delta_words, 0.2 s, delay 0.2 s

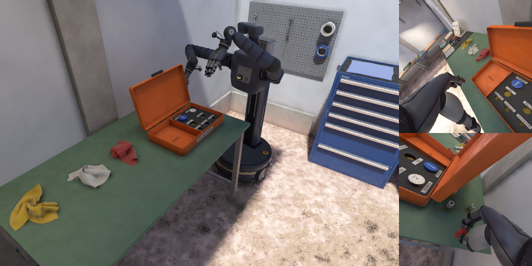R -111 901 1839, 0 100 0, -76 0 -65, 11, tips 15 33 124, 24 59 126, 6 58 125, -10 42 57, -22 42 52. L 86 586 1439, 0 100 0, 71 0 70, 96, tips 15 12 123, 21 -106 124, 4 -106 125, -13 -107 122, -28 -104 102. Base. Camera 1803, 0 58 82, 100 -1 0

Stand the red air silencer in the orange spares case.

R right 79 up 23 near 40 tipaway 0 close 11t501509498i499495498m500496498r499501499l500501499 L right 0 B500500500
